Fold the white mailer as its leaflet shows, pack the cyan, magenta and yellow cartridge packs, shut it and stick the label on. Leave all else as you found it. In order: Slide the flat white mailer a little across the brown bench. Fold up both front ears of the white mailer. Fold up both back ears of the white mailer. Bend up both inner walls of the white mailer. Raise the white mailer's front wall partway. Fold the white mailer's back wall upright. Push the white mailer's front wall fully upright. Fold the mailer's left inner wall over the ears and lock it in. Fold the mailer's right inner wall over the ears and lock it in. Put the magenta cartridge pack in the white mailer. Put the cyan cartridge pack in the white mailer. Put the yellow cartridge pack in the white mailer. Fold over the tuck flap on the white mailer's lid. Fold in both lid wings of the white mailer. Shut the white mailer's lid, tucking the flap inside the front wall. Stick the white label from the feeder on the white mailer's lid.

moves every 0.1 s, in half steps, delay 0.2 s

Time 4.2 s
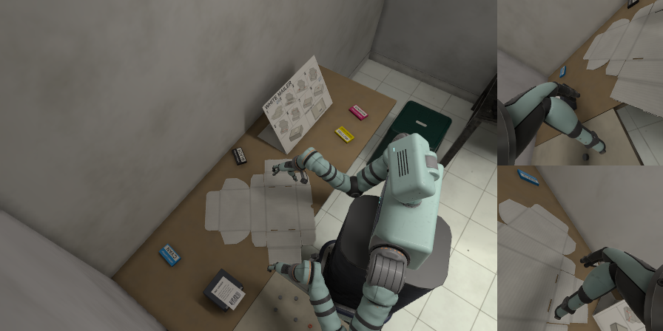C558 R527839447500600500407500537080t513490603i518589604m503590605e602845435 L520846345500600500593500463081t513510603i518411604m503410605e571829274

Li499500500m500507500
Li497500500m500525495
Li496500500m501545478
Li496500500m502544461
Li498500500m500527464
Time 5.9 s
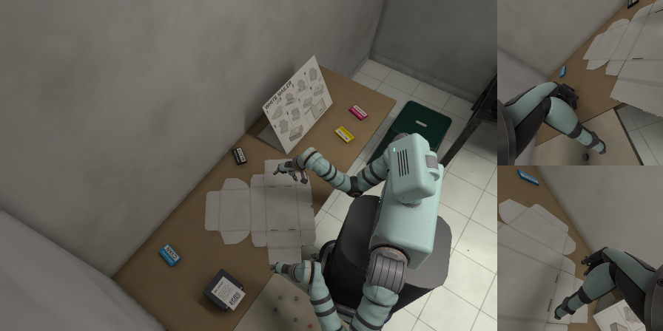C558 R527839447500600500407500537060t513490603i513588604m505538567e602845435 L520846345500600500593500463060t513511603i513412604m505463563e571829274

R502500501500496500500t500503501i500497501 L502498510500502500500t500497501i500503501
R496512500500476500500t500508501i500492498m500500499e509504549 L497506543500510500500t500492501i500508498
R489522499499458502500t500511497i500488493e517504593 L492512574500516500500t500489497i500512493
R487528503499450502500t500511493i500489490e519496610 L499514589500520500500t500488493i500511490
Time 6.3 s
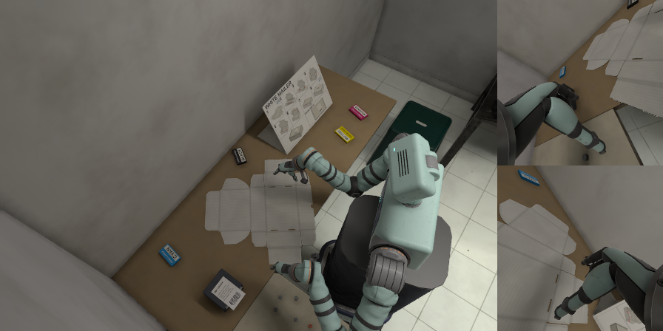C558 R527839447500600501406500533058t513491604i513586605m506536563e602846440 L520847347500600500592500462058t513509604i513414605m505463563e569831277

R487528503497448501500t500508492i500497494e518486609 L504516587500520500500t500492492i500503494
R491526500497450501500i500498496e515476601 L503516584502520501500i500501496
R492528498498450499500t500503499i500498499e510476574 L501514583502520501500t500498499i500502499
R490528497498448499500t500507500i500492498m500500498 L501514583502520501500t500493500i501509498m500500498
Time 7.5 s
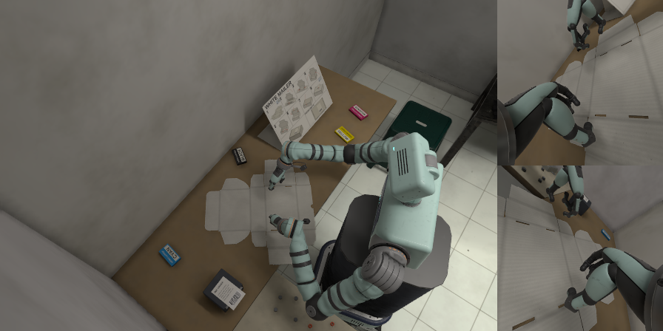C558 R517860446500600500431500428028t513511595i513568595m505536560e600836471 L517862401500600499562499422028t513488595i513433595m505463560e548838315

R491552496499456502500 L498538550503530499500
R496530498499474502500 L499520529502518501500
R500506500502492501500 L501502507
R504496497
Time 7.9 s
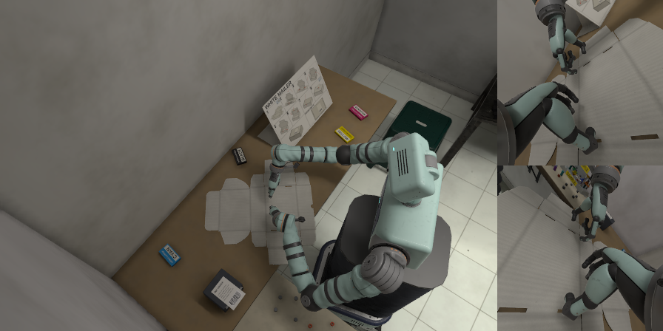C558 R515871445500600499459499409036t513506594i513573595m505537562e594834468 L516871412500600499543499410036t513494594i513427595m505463562e545837321

hold
L501498498
hold
R502496501
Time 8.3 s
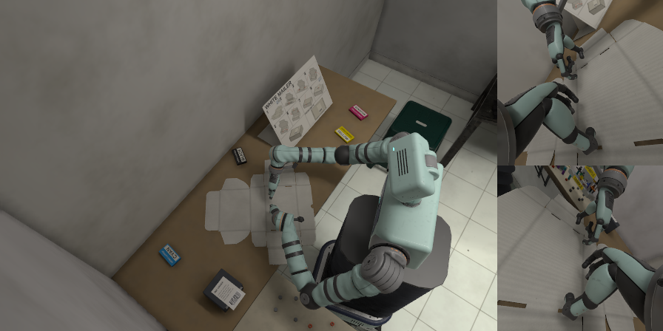C558 R515871445500600500461500408036t513506594i513573595m505537562e594834468 L516871412500600500542500409036t513494594i513427595m505463562e545837321

hold
hold
R501500498 L503500499
R499518497 L499518497
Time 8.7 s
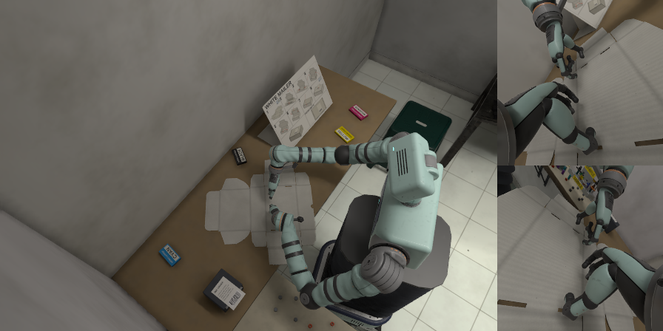C558 R515871445500600500461500408036t513506594i513573595m505537562e594834468 L516872412500600500542500409036t513494594i513427595m505463562e545837321

R499534497 L497534496501500498500
R498532499 L499532497
R500520500 L499522497500502500500
R499510497500508500500 L490510497499508502500
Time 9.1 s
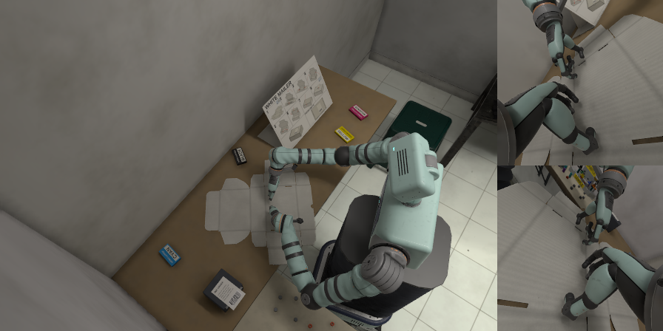C558 R515877445500600500461500408036t513506594i513573595m505537562e594834466 L515877412501600500542500409036t513494594i513427595m505463562e547838321

R496502494500516500500 L480502495500514500500
R494500490500518500500 L472502493500518500500i499500500
R494500490500520500500 L468502493500520500500
R494500490500522500500 L466500492500522500500t499500500
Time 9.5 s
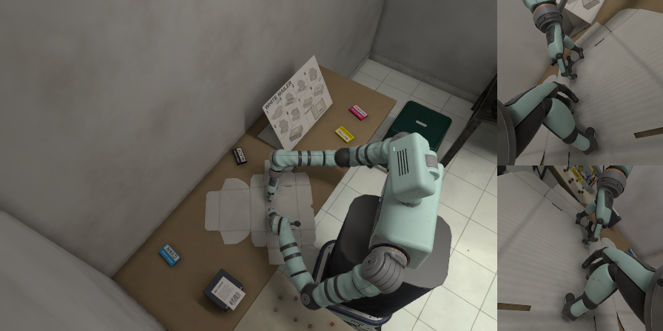C558 R514879444500600500454500411036t513506594i513573595m505537562e594835465 L512879412501600500535500406036t513494594i513428595m505463562e544836321

R494500490500522500500 L468500493500522500500i499499500
R495500488499520502500t500501500 L468500493500520500500
R495500488499520502500 L468500493500520500500
R495498488500520500500 L470498494499520502500
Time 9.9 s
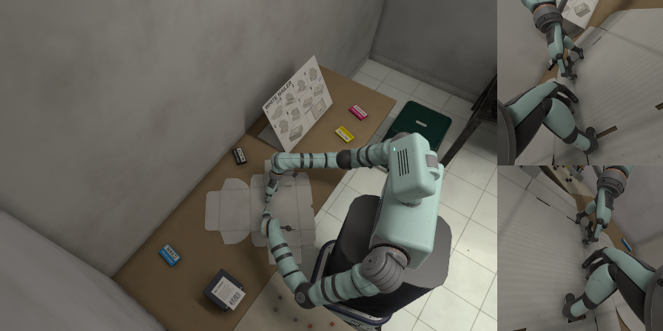C558 R512879442500600500440500420036t513506594i513572595m505537562e597838464 L505879410501600500519500402036t513494594i513428595m505463562e538831322

R495494488500520500500 L474494494499518502500
R497476492 L484476497500512500500
R502458496 L496458498
R503468499 L503468499
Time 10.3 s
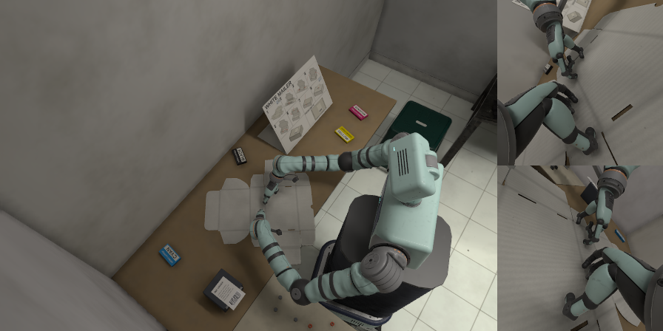C558 R511878440500600500429500429035t513507594i513573595m505537562e598839462 L499878409500600500506500400036t513494594i512427595m505463562e535827323

R503486499 L504486500
hold
hold
hold
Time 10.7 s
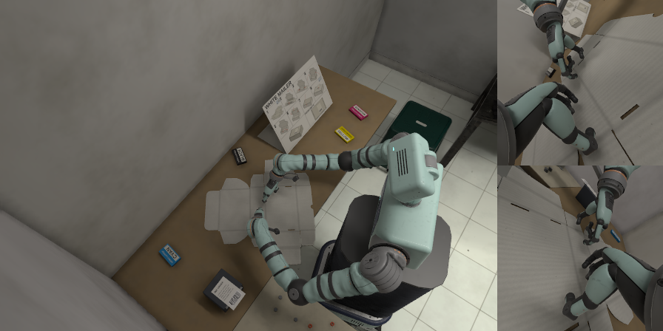C558 R511873440500600500429500429035t513507594i513573595m505537562e598838463 L499873409500600500505500400036t513494594i512427595m505463562e534826323

hold
L503496499
L504494500
R503496499
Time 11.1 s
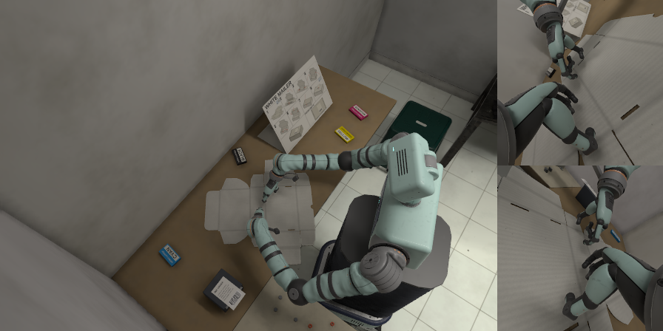C558 R511874440500600500429500429035t513507594i513573595m505537562e598838463 L499873409500600500505500400036t513494594i512427595m505463562e534826323

hold
L501498498
hold
R505496503500496500500t500495506i500506507 L509496500500496500500t500505506i500495507
R510496507500488500500t500491510i500511511 L523496503500488500500t500509510i500489511
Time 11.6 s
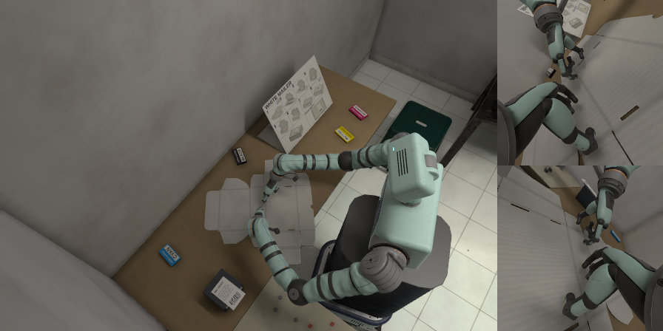C558 R511873440500600500429500429035t513507594i513573595m505537562e598838463 L499873409500600500505500400036t513494594i512427595m505463562e534826323

R511498510500484500500t502485509i500512508 L532498502500482500500t502514508i501488508
R512498512500482500500t501488504 L532498502500480500500t501512504
R513496511500480500500t500493500i501504499 L532498502500480500500t500507500i501496499
R511496510500480500500t499497499 L534498503500480500500
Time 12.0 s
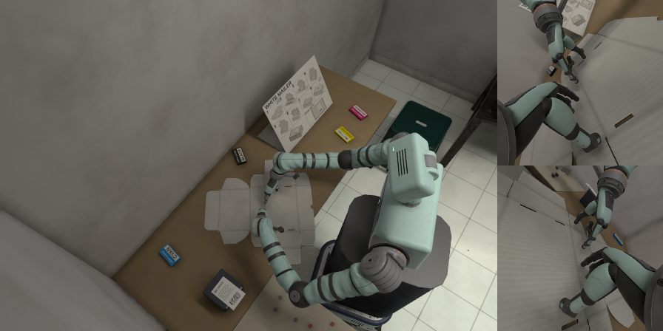C558 R512873442500600500436500423054t514495604i512586605m505537562e597837465 L504873410500600500515500401054t513505603i512414605m505463562e536828320

R511498510500482500500i500502499 L535498502500482500500t499501500
R513498511500482500500 L532498502500482500500
R513498511500480500500 L532498502500480500500t500501500
R511496510500480500500 L532498502499480502500
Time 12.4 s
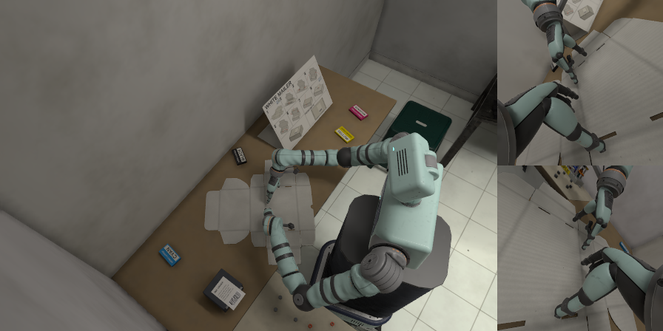C558 R515874444500600500448500414059t513490603i513586605m505537562e597836467 L511873410500600500529500404060t513510603i513411604m505463562e540832318

R509500509500486500500 L526502502499486502500
R505508503500494500500 L513510500500494500500
R503514499 L505514498
R503516499 L503514499
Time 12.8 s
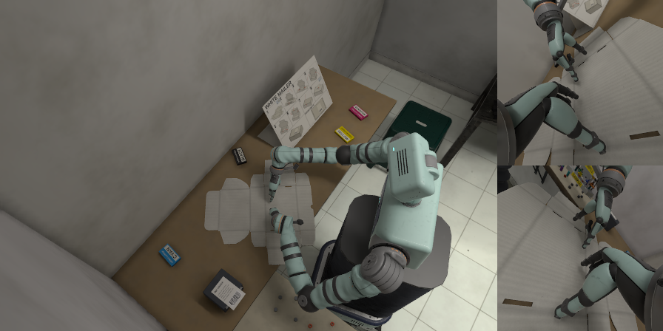C558 R516874446500600500459500409058t513490603i513585605m505537562e596834468 L516874411500600500541500409061t513511603i513411604m505463562e544836318

R503512499 L501510498
L501504498
Ri500504498
Ri500505498
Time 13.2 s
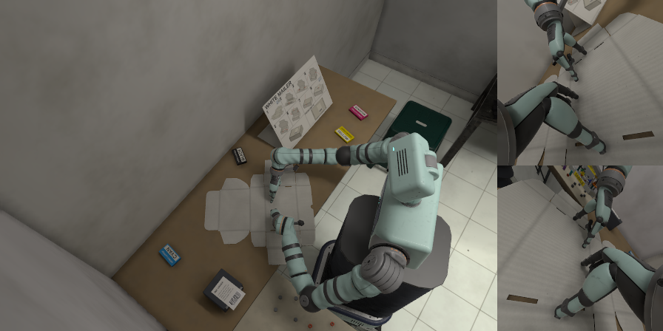C558 R516877446500600500459500409059t513490603i513586605m505537562e596835468 L516877411500600500541500409061t513511603i513411604m505463562e545836319

hold
Ri501505498
Ri501506498
hold
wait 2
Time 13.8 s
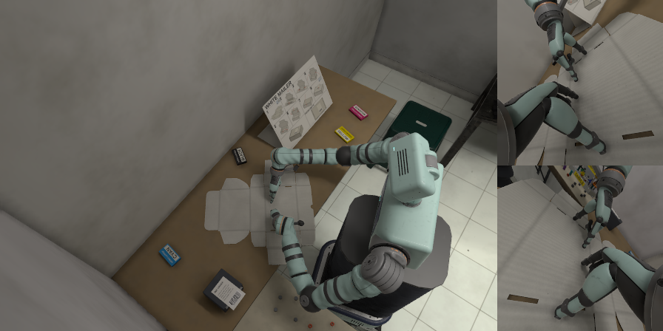C558 R516877446500600500459500409061t513490603i513589604m505537562e596835468 L516877411500600500541500409061t513511603i513411603m505463562e545836319

Ri500498501
Rt501500499 Lt499499500i500501500
Li500503500
Rt501501499 Li501504501
Rt501503501i500498501 Lt500499500i501504501
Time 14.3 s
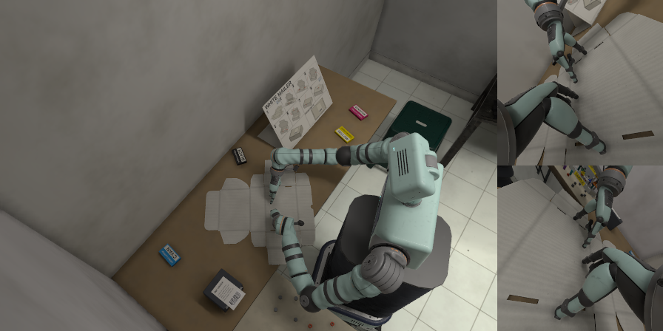C558 R516877446500600500459500409061t513489603i513591603m505537562e596835468 L516877411500600500541500409061t513511603i513411603m505463562e545836319

Rt500505502i499498501 Li501505502
Rt500505502 L503500499i500507502
Li500508502
Ri500499500 Li500508502
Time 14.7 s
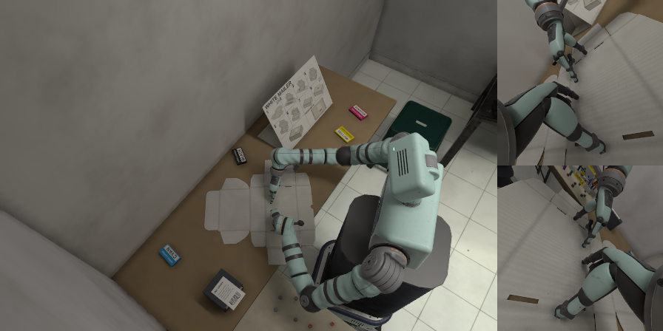C558 R517877446500600500459500409059t513491603i513589604m505537562e596835468 L516877411500600500541500409060t513510603i513414604m505463562e545836319

Li500509502
Rt500502500i500501500
Li501509502
Ri500503499 Li501509502
Rt500502500 Lt500499499i501509502
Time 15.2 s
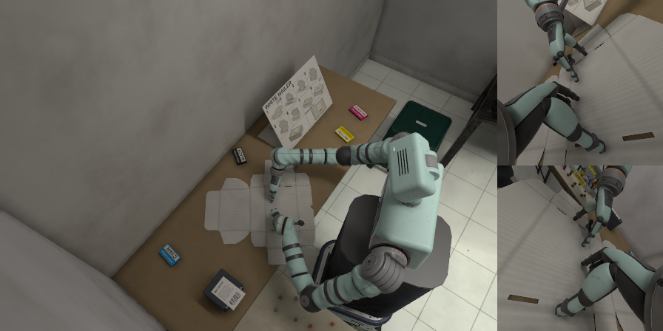C558 R517877446500600500459500409057t513492603i513588604m505537562e596835468 L517877411500600501541501409057t513510603i513417605m505463562e545836318

Ri500502499 Lt500501500
Ri500502499 Lt500501500
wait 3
Ri500504499
Li501507501
Ri501503499
Ri501500500
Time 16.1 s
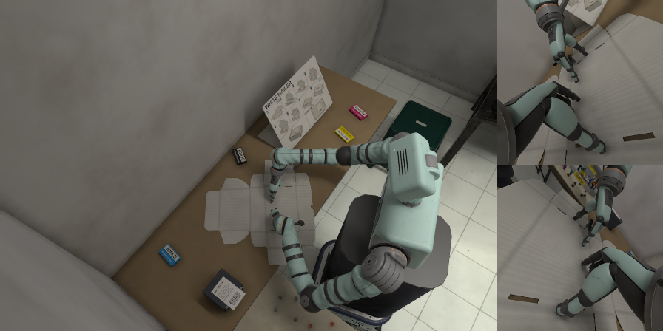C558 R517877446500600500459500409057t513493603i513589604m505537562e596835468 L517877411500600501541501409058t513511603i513418606m505463562e545836318

hold
Ri499498501
hold
hold
Ri500499500
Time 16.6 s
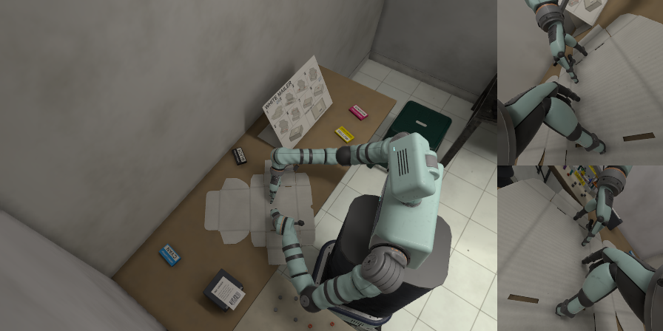C558 R517877446500600500459500409058t513493603i513590604m505537562e596835468 L517877411500600501541501409058t513511603i513418606m505463562e545836318

hold
hold
R500502500 L502506496
R500506500i501503499 L501508498i501508501
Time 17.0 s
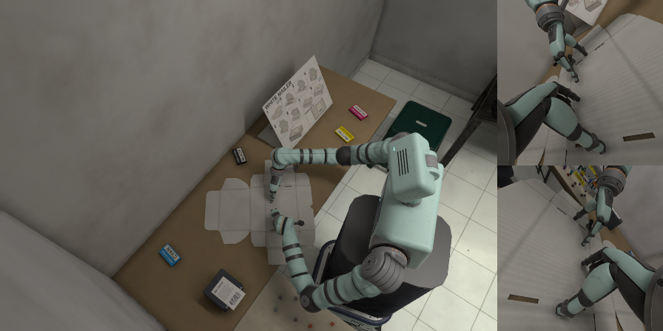C558 R517877446500600500459500409056t513493603i513587605m505537562e596835468 L517877411500600501541501409058t513511603i513418606m505463562e545836318

R499506497500506500500i501504499 L491508496498506499500
R496506494500514500500 L479508492498514499500
R494506490499518502500 L470510489496518500500
R493506488498520499500i500502499 L465510489496520500500i499507501
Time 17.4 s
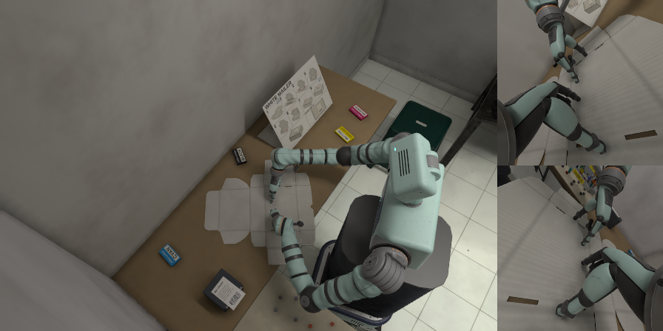C558 R516877446500600501455501411058t512492603i514589604m505537562e596835467 L515877411500600502536502407057t513511603i515419606m505463562e543835318

R492504485498522499500t503503501 L463510489496520498500t500499500
R492504485497522501500t505503501i499500500 L463510489496520498500
R494504486499522502500t506504501 L465510489496518500500i498505501
R494504486500522500500t507504501 L467510490494518499500
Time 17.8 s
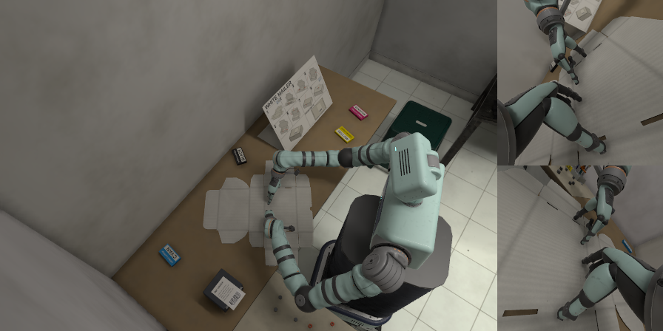C558 R515878444500600500442500419061t509490602i514590604m505537562e598837466 L508877410500600503521503402056t513510603i516422606m505463562e538830318

R494502486498520499500t509504501i499499500 L469508491494518499500i497505501
R494498486498520499500 L470506492495518502500i497504500
R497482487499514502500t510503501 L478490494495512502500
R500462491499506502500i499498501 L491470496i497502500
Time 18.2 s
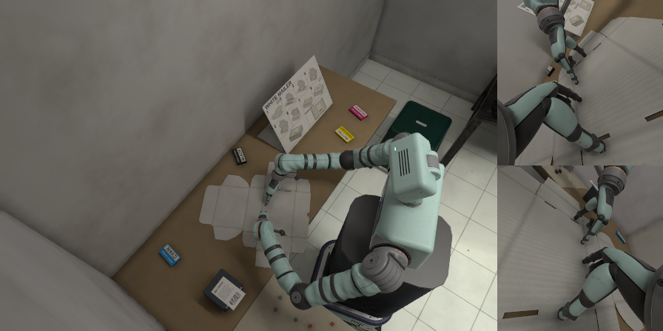C558 R513877441501600500431501428060t510491602i513591603m505537562e599839464 L502877408500600502506502400055t513510603i515422607m505463562e534826320

R501464498t500498501i500499501 L499466497i498495499
R504482500500502500500t496497500 L505480498i500488498
Rt495497500 Li501488497
R503496499 Lt500501500
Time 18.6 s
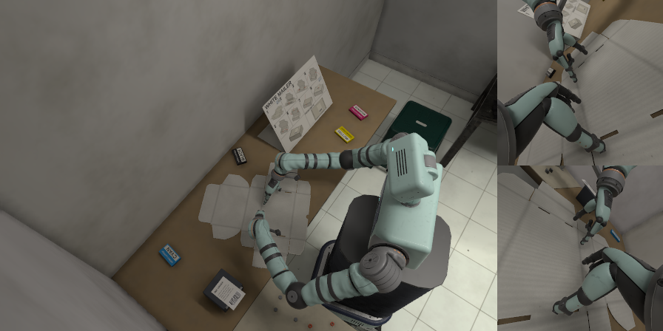C558 R513872440500600500429500430059t516491604i513588604m505537562e600839465 L500872407500600500505500400056t513510603i512419606m505463562e532823319

hold
L500498500i500497499
hold
hold
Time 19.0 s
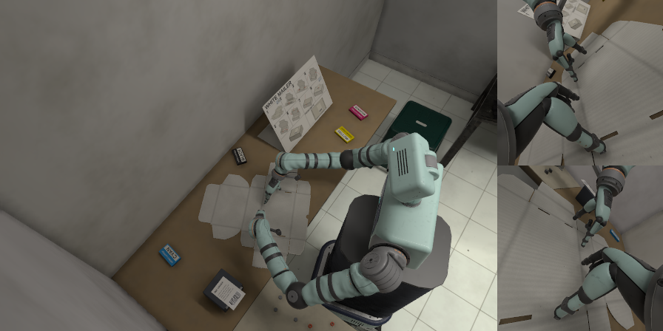C558 R513872440500600500428500430060t513489603i513587604m505537562e600839465 L500872408500600500505500400060t513511603i513414605m505463562e532823320

hold
hold
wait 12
R505496531501520498500t500502501i500499500 L528496476504494500500t500498501i500501500
R507496563503540495500i500499500 L553494450511488501500
